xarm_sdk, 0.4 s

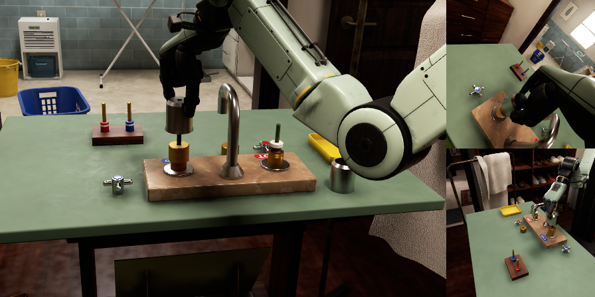R 737 94 976, 0 0 -100, 100 2 0, 29, tips 19 23 149, 19 88 150, 8 54 76, -13 51 67. Base. Camera -83 557 1278, 76 -53 -39, -55 -83 4
arm.set_servo_cartesian([736.8, 94.2, 975.6, 179.9, 0.0, 91.1])
arm.set_gripper_position(210)
arm.move_thumb(19.1, 23.5, 148.7)
arm.move_index(19.2, 87.8, 149.9)
arm.move_middle(8.2, 54.3, 76.1)
arm.move_ring(-13.4, 50.9, 67.3)
base.move(0.0, 0.0, 0.0)

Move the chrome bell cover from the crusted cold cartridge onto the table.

arm.set_servo_cartesian([803.5, 68.9, 975.9, 180.2, 0.2, 85.7])
arm.set_gripper_position(99)
arm.move_thumb(20.4, 40.1, 145.8)
arm.move_index(21.3, 70.9, 146.4)
arm.move_middle(8.2, 54.4, 76.1)
arm.move_ring(-13.3, 50.9, 67.2)
base.move(0.1, 0.0, 0.0)
